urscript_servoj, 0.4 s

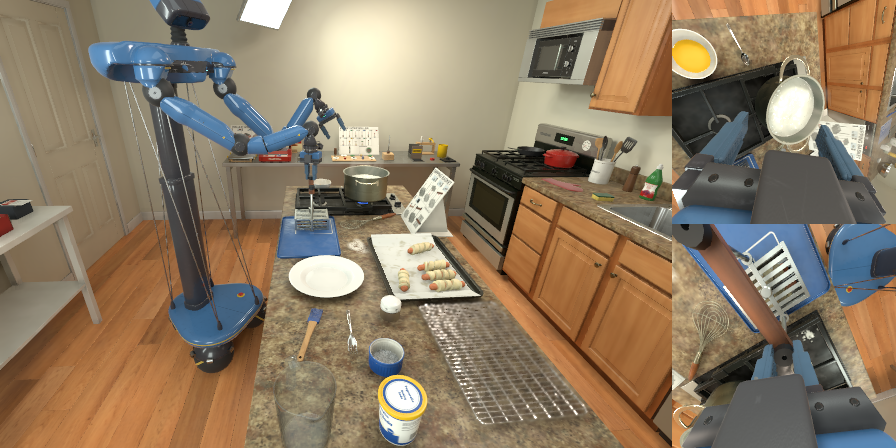R joints -31 48 60 0 -108 118, 602 96 1134, 0 0 -100, -100 -5 0, 25. L joints 23 36 110 0 -114 69, 606 438 1292, 49 21 -84, 87 -3 50, 94. Torso joints 843. Base. Camera 1213 -1338 1601, -29 86 -42, 94 33 2
servoj([-0.5384, 0.8404, 1.0487, -0.0015, -1.8871, 2.0553]) # right
rq_move(186) # right
servoj([0.4013, 0.6362, 1.9160, 0.0020, -1.9880, 1.1973]) # left
rq_move(0) # left
set_torso([0.843])
set_base([0.000, 0.000, 0.0000])

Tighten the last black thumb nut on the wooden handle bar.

servoj([-0.5368, 0.8408, 1.0372, -0.0013, -1.8768, 2.1152]) # right
rq_move(214) # right
servoj([0.4003, 0.6377, 1.9110, 0.0009, -1.9854, 1.1975]) # left
set_base([0.000, 0.000, -0.0002])
